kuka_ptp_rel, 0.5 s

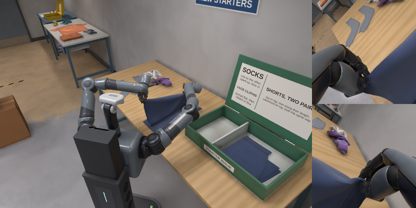R joints 95 58 -94 59 125 -25 -17, 830 -265 118, 38 18 -91, 83 38 42, 0, tips 15 44 121, 25 59 125, 6 60 125, -13 53 121. L joints 128 46 -87 107 104 -100 122, 496 -13 217, -6 -5 -100, -76 -64 8, 0, tips 17 -46 120, 25 -59 124, 6 -58 124, -13 -52 121. Torso joints 448. Base. Camera -734 -531 1076, 78 28 -56, 29 -95 -6

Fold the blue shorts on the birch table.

R: PTP_REL {A1 -1.26, A2 -8.52, A3 3.31, A4 -10.27, A5 -1.00, A6 -2.31, A7 -1.10}
L: PTP_REL {A1 -2.29, A2 4.85, A3 -3.01, A4 -0.55, A5 -3.97, A6 2.33, A7 -6.10}
